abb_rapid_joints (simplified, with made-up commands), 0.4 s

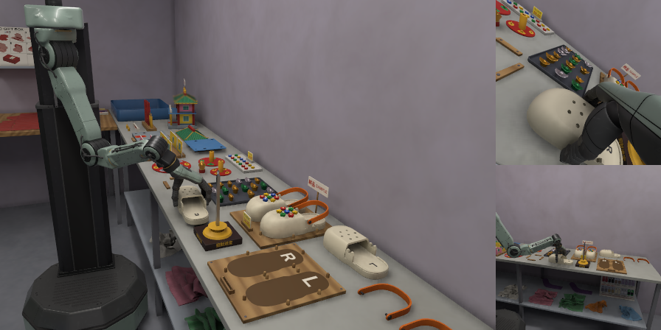R joints -38 21 90 29 -86 -49, 465 437 44, 0 1 -100, -2 100 1, 94, tips 20 2 149, 27 114 150, 5 115 150, -16 113 145. Torso joints 642. Base. Camera 1804 154 667, -88 34 -33, 35 94 4
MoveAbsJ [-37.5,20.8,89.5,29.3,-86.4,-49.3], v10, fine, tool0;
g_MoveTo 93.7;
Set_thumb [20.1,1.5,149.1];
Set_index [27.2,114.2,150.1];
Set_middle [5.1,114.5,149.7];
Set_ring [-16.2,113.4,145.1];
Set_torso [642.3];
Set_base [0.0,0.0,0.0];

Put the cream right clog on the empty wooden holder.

MoveAbsJ [-37.5,22.5,93.7,29.2,-91.6,-46.4], v150, fine, tool0;
g_MoveTo 74.1;
Set_thumb [20.1,16.2,149.0];
Set_index [27.2,104.5,151.1];
Set_middle [5.2,109.7,149.7];
Set_ring [-16.2,109.5,145.7];
Set_base [0.2,0.0,0.0];
